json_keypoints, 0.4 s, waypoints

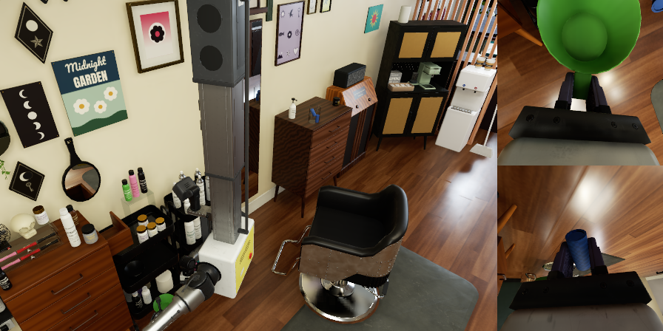R 280 -32 412, -13 30 -94, -94 -33 3, 27. L 297 213 457, 28 -48 -83, -86 -50 0, 23. Base. Camera -476 1085 2163, 27 -79 -55, -95 -33 1
{"right": {"points": [295.6, -68.0, 525.2, 301.7, -24.0, 411.3, 257.4, -39.6, 412.6]}, "left": {"points": [263.1, 271.1, 556.3, 278.5, 202.3, 456.8, 315.8, 224.0, 456.9]}, "base": [0.0, 0.0, 0.000]}

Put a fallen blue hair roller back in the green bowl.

{"right": {"points": [342.6, 17.7, 622.6, 338.0, 71.0, 512.8, 298.5, 49.6, 513.3]}, "left": {"points": [263.4, 271.6, 556.6, 288.9, 208.5, 457.3, 306.2, 218.5, 457.4]}, "base": [-0.1, -0.2, 0.000]}
